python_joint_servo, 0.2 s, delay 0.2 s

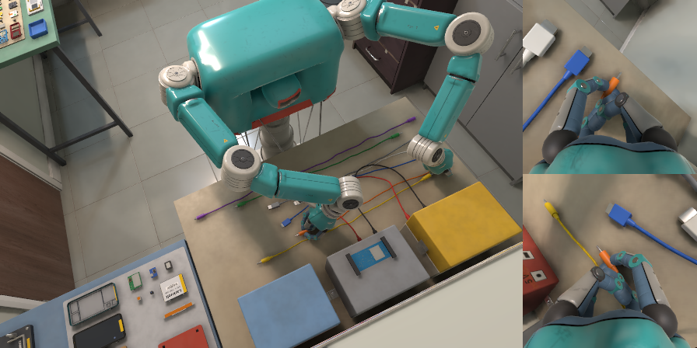R joints 90 7 -92 56 82 -104 -24, 490 -87 11, -1 -58 -82, 1 82 -58, 0, tips 0 24 80, 10 0 121, 0 -5 97, -10 0 122. L joints 99 55 -123 99 80 -76 -29, 471 401 11, 4 57 -82, 5 82 58, 0, tips 0 -24 79, 10 0 121, 0 5 96, -9 0 122. Torso joints 422. Base. Camera 774 -205 1021, -46 6 -89, 36 92 -13
right.servo_j([1.564, 0.131, -1.601, 0.977, 1.429, -1.823, -0.419])
right.gripper.move(0.000)
right.move_thumb(0.000, 0.024, 0.080)
right.move_index(0.010, 0.000, 0.121)
right.move_middle(0.000, -0.005, 0.097)
right.move_ring(-0.010, 0.000, 0.122)
left.servo_j([1.730, 0.961, -2.146, 1.734, 1.397, -1.322, -0.503])
left.gripper.move(0.000)
left.move_thumb(0.000, -0.024, 0.079)
left.move_index(0.010, 0.000, 0.121)
left.move_middle(0.000, 0.005, 0.096)
left.move_ring(-0.009, 0.000, 0.122)
torso.move(0.422)
base.move(0.000, 0.000, 0.000)

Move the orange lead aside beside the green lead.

right.servo_j([1.576, 0.142, -1.589, 0.996, 1.438, -1.837, -0.417])
right.move_thumb(0.000, 0.024, 0.085)
right.move_index(-0.005, 0.000, 0.113)
right.move_middle(0.000, -0.012, 0.085)
right.move_ring(0.005, 0.000, 0.113)
left.servo_j([1.749, 0.976, -2.140, 1.752, 1.408, -1.334, -0.510])
left.move_thumb(0.000, -0.024, 0.085)
left.move_index(-0.004, 0.000, 0.113)
left.move_middle(0.000, 0.012, 0.085)
left.move_ring(0.006, 0.000, 0.113)
base.move(0.000, 0.000, 0.001)
